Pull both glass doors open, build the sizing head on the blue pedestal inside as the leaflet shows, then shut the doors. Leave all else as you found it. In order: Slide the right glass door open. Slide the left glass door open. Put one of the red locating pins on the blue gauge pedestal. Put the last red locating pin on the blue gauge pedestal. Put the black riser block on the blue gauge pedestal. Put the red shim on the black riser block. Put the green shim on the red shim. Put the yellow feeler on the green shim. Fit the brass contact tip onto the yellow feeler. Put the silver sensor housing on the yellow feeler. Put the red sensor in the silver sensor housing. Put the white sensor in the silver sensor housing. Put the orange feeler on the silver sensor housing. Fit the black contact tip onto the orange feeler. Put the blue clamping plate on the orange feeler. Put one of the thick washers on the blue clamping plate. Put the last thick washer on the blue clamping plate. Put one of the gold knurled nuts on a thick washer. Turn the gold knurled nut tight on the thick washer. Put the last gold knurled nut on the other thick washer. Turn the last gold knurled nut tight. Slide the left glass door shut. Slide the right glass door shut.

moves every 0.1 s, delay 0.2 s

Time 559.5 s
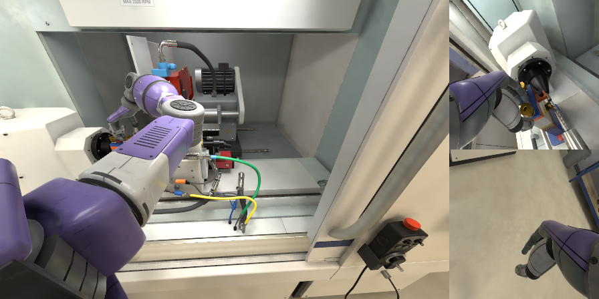C531 R583704181468588464590539516014t514527625i515567625m506544574r490540566e531604159 L402568387500600500600500509033t515477624i524430625m507429625r490460566e476533332 E537531

Lt500496500i500504500m500505500
Li500504500m500505500
Lt500497500i500504500m500505500
Lt500501500i500504500m500500499
Lt500499500i500499500m500502499
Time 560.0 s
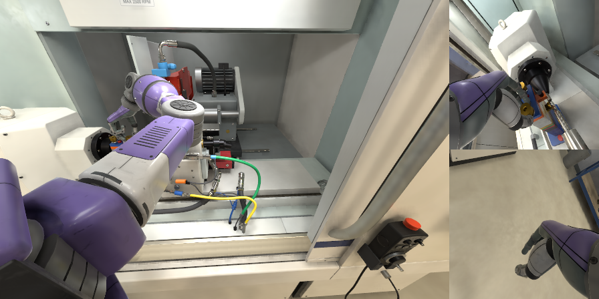C531 R584704181468588464590539516014t514527625i515567625m506544574r490540566e531604159 L401568386500600500600500509022t515473624i524436625m507436626r490460566e476533332 E537531

Lt500494499i499501500m500503499r500500499
Lt501490498i499502499m500505499r500500497
L501500500500505500500t500493498
L501500501500522499500t500493498i500504499m499505498r500500497e514490496
L501500501500540499500r500500497
L501499500500549500500
L501500500500549501500t500491498i499504499m500506498r500500497
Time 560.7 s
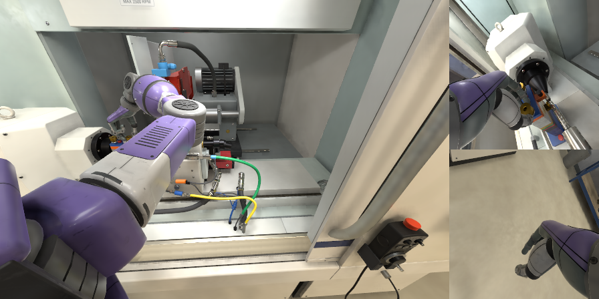C531 R584704181468588464591539516014t514527625i515567625m506544574r490540566e531604159 L402569387501600500599499490020t515472624i524436625m506437625r490460562e480529331 E537531

L500500500500548501500i499505499r500499497e491456494
L500500500500548500500
L500500500500549500500r500499498
L500500500500551500500r500499498
L501500500500552500500
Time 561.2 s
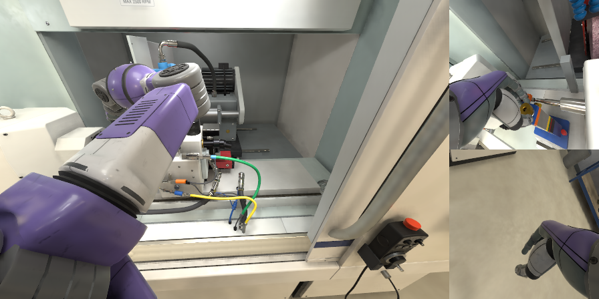C531 R583704181468588464590539516014t514527625i515567625m506544574r490540566e531604159 L401568387500600499557499418020t515471624i524436625m506437625r490459558e474510328 E537531

L501499500500551500500e449490497
L500499500501551499500r500499499
L500500500501552499500
L500500500500550500500
L500499500500547500500
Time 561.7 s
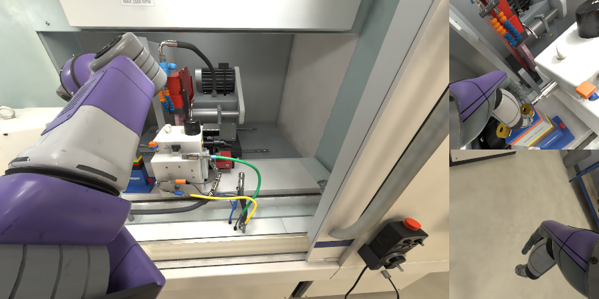C531 R584704181468588465591539516014t514527625i515567625m506544574r490540566e531604159 L402569387500600500479500402020t515472624i523437625m506437625r490458556e454505327 E537531

L500499499500532500500
hold
hold
Li500503499
Lt500492498m500504499
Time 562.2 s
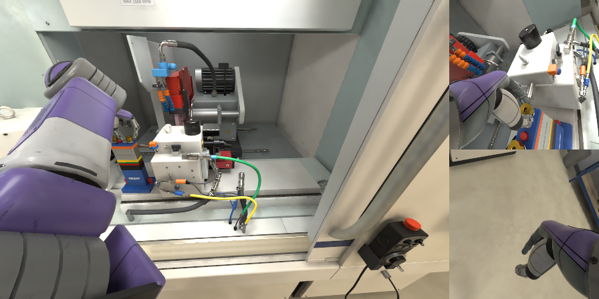C531 R584704181468588464590539516014t514527625i515567625m506544574r490540566e531604159 L402569387499600500424499435020t515472624i524437625m506437625r490457556e434515325 E537531

L500500500t500497499i500501499m500502499
Lt500501500i499500500m500500499
Lt500501500i500499500m500499500
Lt500502500i500498500m500498500
Lt500502500i500497500m500498500
Lt500504500i500495500m500495500
Li500495500m500493500r500502505
Li500496500m500495500r500501505
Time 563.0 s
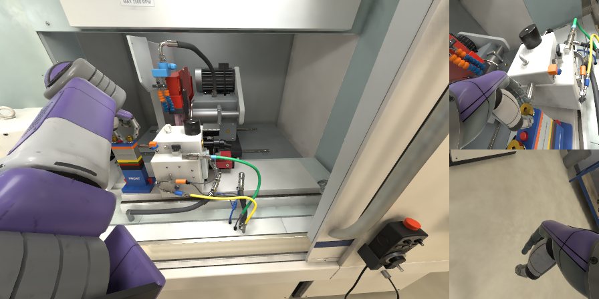C531 R584704181468588464590539516014t514527625i515567625m506544574r490540566e531604159 L402569387499600500424500435026t515475624i524434625m506434625r490457556e434515325 E537531

Lr500501506
Lr500501505
L500500501500486500500r500501505
L500500501500468500500
L501500500500455500500
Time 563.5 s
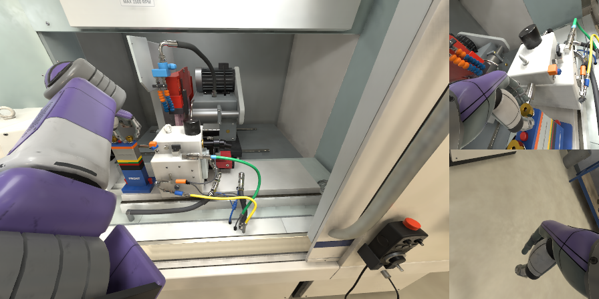C531 R584704181468588464590539516014t514527625i515567625m506544574r490540566e531604159 L402569387499600500425500434034t515478624i524429625m506429626r490459563e436513326 E537531

L501499499500450500500e554481504
L500500499500449500500
L500500500500450500500
L500500500499448501500e552508502
L500500500499449501500
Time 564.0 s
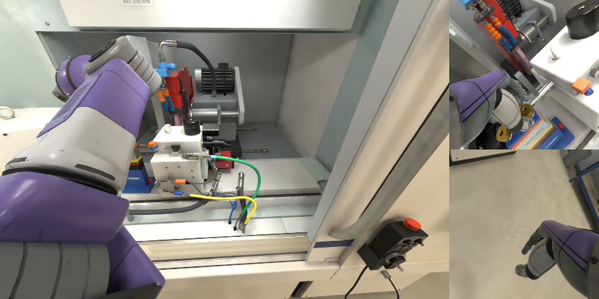C531 R583704181468588464590539516014t514527625i515567625m506544574r490540566e531604159 L401568387501600500496500400034t515478624i524429625m506429626r490459566e462506328 E537531

L500500500500450501500
L500501501500451501500
L500501502500451501500
L500501502499451500500
L500501501499451500500
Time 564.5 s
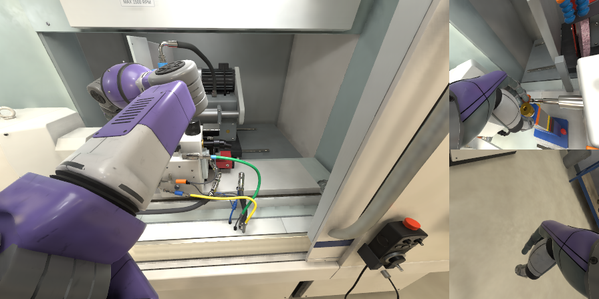C531 R584704181468588464590539516014t514527625i515567625m506544574r490540566e531604159 L402568387500600500575500434034t515478624i524429625m506429626r490459566e481520330 E537531

L500500500500450500500
L499501499500458501500e479516506
L499500499500477501500
hold
hold
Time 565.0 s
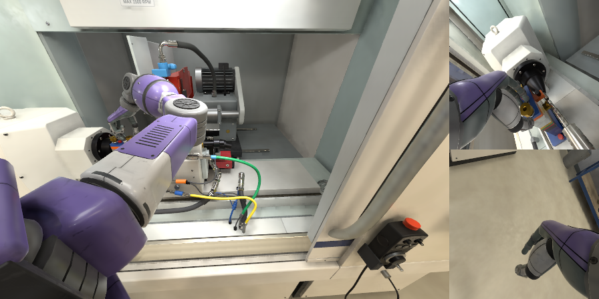C531 R584704181468588464590539516014t514527625i515567625m506544574r490540566e531604159 L402569387500600499600500508034t515478624i524429625m506429626r490459566e476532332 E537531

hold
L500501501t500495500i500505500m500505500
hold
Li500505500m501505500
Lt500496500i500505500m501506500
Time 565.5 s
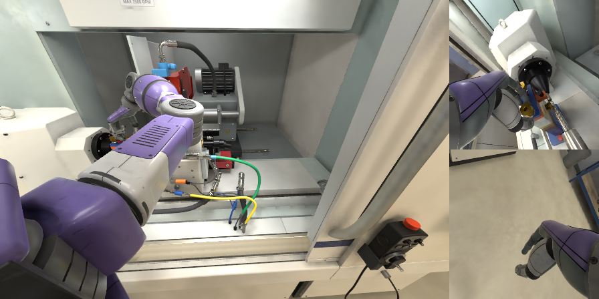C531 R584704181468588464590539516014t514527625i515567625m506544574r490540566e531604159 L402569387500600500600500510029t515476624i524431625m506431626r490459566e476532332 E537531

Lt500496500i500505500m500506500
Lt500501500i500505500m500501500
Lt500494498i499502499m499503498
Lt501486496i499505498m500507497r500500497
Lt502479494i499508497m499510496
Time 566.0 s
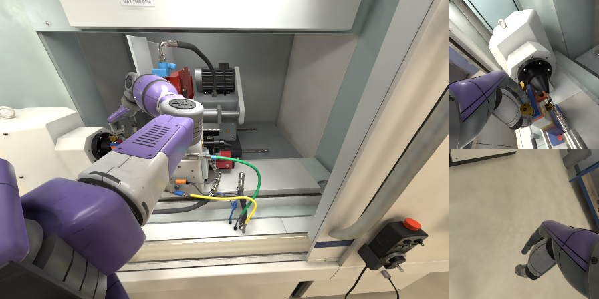C531 R584704181468588464590539516014t514527625i515567625m506544574r490540566e531604159 L402569387500600500600500510021t515473624i524436626m506436626r490459566e476532332 E537531

Li499509497r500500497
L500500500500507500500i499510497m500510496r500500497
L500500500500522500500i498510497
L500499500500534500500m500510496r500500497
L500499500500538500500i498509497r500499497e515476494
L500500500500540500500
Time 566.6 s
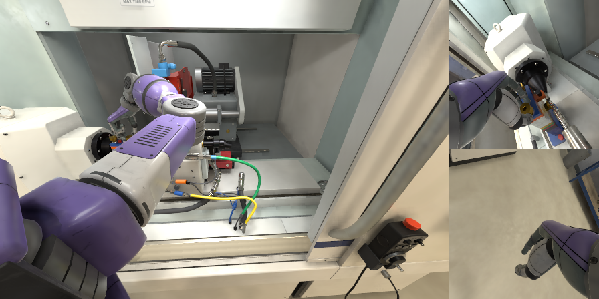C531 R584704181468588464590539516014t514527625i515567625m506544574r490540566e531604159 L402569387500600500600500490019t515471624i524437625m507436625r490459561e480530331 E537531

L500500500500540500500t501481494r500499497
L500499500500541500500
L500500500500540500500
L500500500500540501500r500499499
L500499500500539501500e469474496
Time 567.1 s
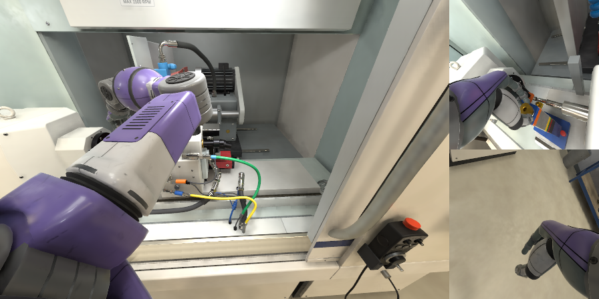C531 R584704181468588464590539516014t514527625i515567625m506544574r490540566e531604159 L402569387501600500569499428019t516471624i524437625m506437625r490458556e478513329 E537531

L500499500500540500500
L500499500500541500500
L500499500500540500500
L500499500500539500500
L500499500500540500500e458503497
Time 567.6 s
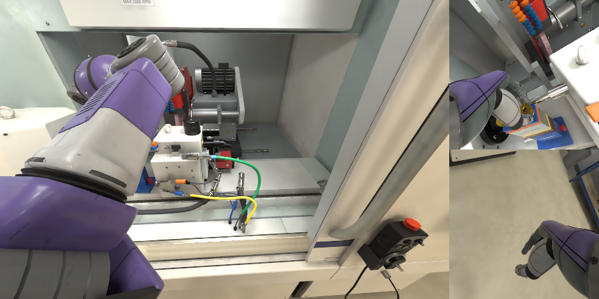C531 R584704181468588464590539516014t514527625i515567625m506544574r490540566e531604159 L402569387499600500506500400019t516471624i524437625m506437625r490457556e461505327 E537531

L500499500500540500500
L500499500500540499500
L500499500500540499500t499480493
L500499500500532500500
L500499500500517500500
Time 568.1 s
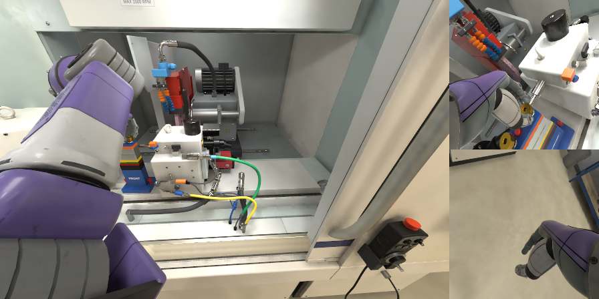C531 R584704181468588464590539516014t514527625i515567625m506544574r490540566e531604159 L402569387500600500440500420019t516471624i524437625m506437625r490457556e439511326 E537531

L501499500
hold
hold
hold
hold
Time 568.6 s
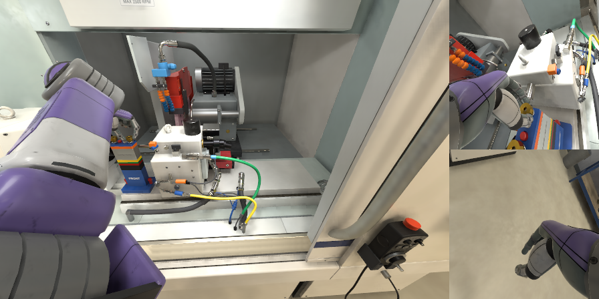C531 R584704181468588464590539516014t514527625i515567625m506544574r490540566e531604159 L402569387500600500424500435019t515471624i524437625m506437625r490457556e434515325 E537531

hold
L501498500
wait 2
Lt499489497i499505499m500505498
Lt500499500i500501500m500501500
Lt500501500i500499500m500499500
L500499500t500501500i500498500m500498500
L500500500t500501500i500497500m500498500
Lt500501500i500497500m500497500
Lt500505500i500495500m500494500r500501503
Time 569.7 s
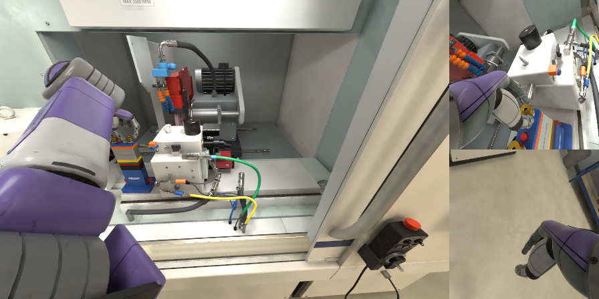C531 R584704181468588464590539516014t514527625i515567625m506544574r490540566e531604159 L402568387500600500424500435024t515474624i524435625m506435626r490457556e434514325 E537531

Lr500501505
Lt500502500i500497500r500501506
Lr500501506
L500500500500492500500i500499500r500501505e508490500
L500500500500475500500
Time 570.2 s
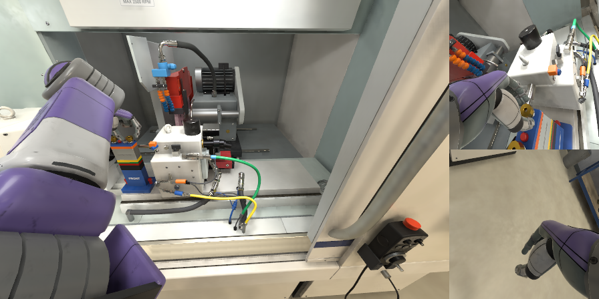C531 R584704181468588464590539516014t514527625i515567625m506544574r490540566e531604159 L402568387500600500424500435034t515478624i524429625m506429626r490458561e434515325 E537531

L501499500500460500500r500501502
L501499500500452501500
L500500500500450501500e553485503
L499500500500449501500
L499500499500449500500
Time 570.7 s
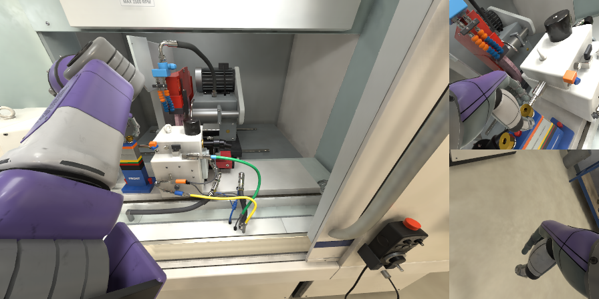C531 R583704181468588464590539516014t514527625i515567625m506544574r490540566e531604159 L402568387500600500471500404034t515478624i524429625m506429626r490460566e454505327 E537531

L500500500500449500500
L501500501500449501500e545521503
L500500501499450501500
L500500501500451501500
L500501501500451501500
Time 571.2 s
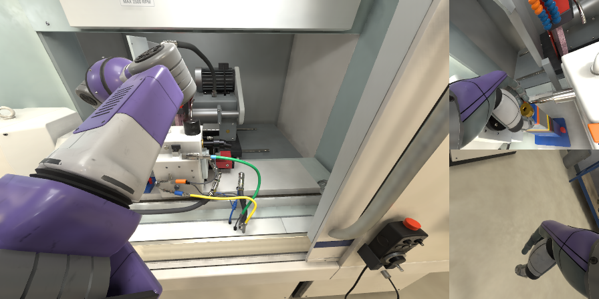C531 R584704181468588464590539516014t514527625i515567625m506544574r490540566e531604159 L402568387500600500557500418034t515478624i524429625m506429626r490460566e477512328 E537531

L500501501500451500500
L500500501499450500500
L499500501499453500500
L499501500500469501500
L499501499500487501500
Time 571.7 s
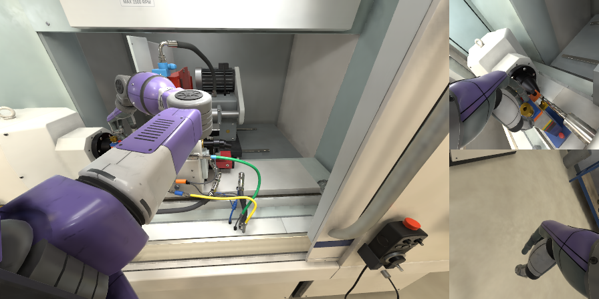C531 R584704181468588464590539516014t514527625i515567625m506544574r490540566e531604159 L402568387500600499600500490034t515478624i524429625m506429626r490460566e478531332 E537531

hold
hold
hold
hold
hold
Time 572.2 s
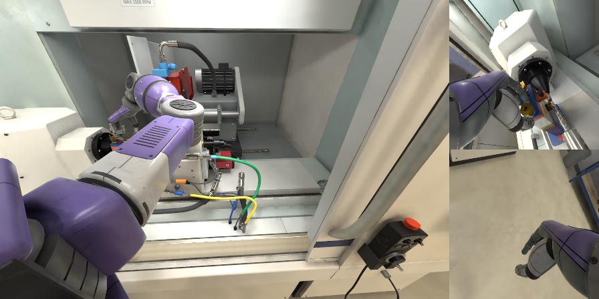C531 R584704181468588464590539516014t514527625i515567625m506544574r490540566e531604159 L402569387500600499600500509034t515478624i524429625m506429626r490460566e476532332 E537531

L499501501
hold
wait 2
Lt500497500i500503500m500504500
Lt500495500i500505500m500506500
Lt500495500
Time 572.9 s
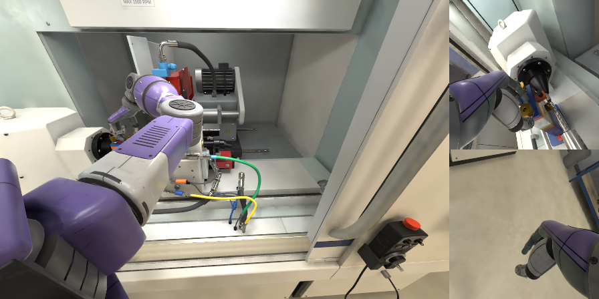C531 R584704181468588464590539516014t514527625i515567625m506544574r490540566e531604159 L402569387500600499600500509033t515477624i524429625m506430626r490460566e475533332 E537531

Lt500495500i500505500m500506500
Lt500500499i500505500m500506500
Lt500501500i500505500m500506500
Li500505500m500501499
L501500500t500495499i500501499m500503498
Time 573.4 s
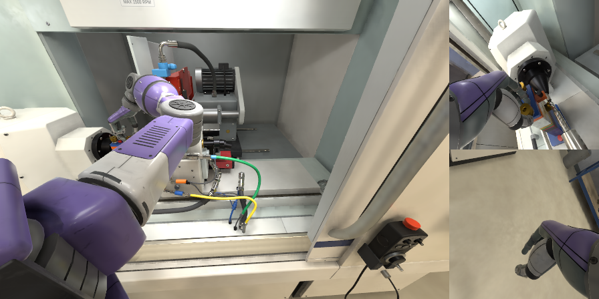C531 R584704182468588464590539516014t514527625i515567625m506544574r490540566e531604159 L401569387500600499600500509022t515474624i524437626m506437627r490460566e475533332 E537531

Lt501486497i499503499m500506497r500499498
Lt501484496i499505498m500508497r500500497
L500500500500503499500i499506498m500509497r500500497
L500500500500516499500i499507498r500500497e513491498
L501500500501530500500r500500497
